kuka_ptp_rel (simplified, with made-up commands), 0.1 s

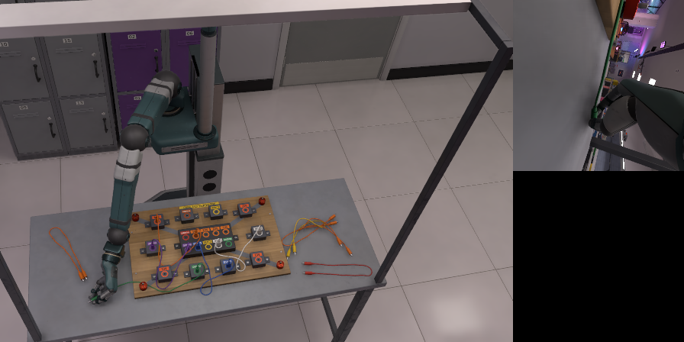R joints -63 76 72 -35 -65, 429 664 10, 77 31 -56, -33 94 7, 0, tips 13 36 123, 16 58 124, 7 45 63. Torso joints 744. Base. Camera 276 1621 1846, -24 -59 -77, -96 25 10

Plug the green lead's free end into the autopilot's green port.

PTP_REL {A1 -0.10, A2 -1.68, A3 1.42, A4 0.45, A5 1.13}
GRIP(0.0)
SET_thumb({thumb_x 0.3, thumb_y 1.0, thumb_z -0.5})
SET_index({index_x 0.9, index_y -1.4, index_z -0.6})
